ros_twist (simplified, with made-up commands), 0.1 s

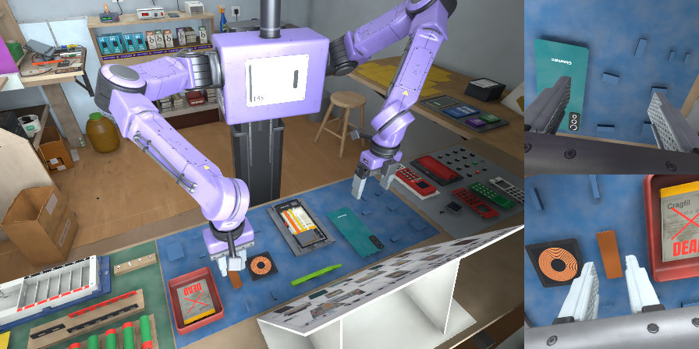R 569 -251 48, 0 0 -100, 13 -99 0, 33. L 467 166 91, 0 0 -100, -12 99 0, 88. Base. Camera 955 -294 618, -75 22 -62, 28 96 0

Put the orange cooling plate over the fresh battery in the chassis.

right_twist: {linear: {x: 0.009, y: -0.001, z: -0.071}, angular: {x: 0.00, y: 0.00, z: 0.00}}
right_gripper: {position: 0.033}
left_twist: {linear: {x: 0.000, y: 0.000, z: 0.000}, angular: {x: 0.00, y: 0.00, z: 0.00}}
left_gripper: {position: 0.088}
cmd_vel: {linear: {x: 0.000, y: 0.000}, angular: {z: 0.00}}
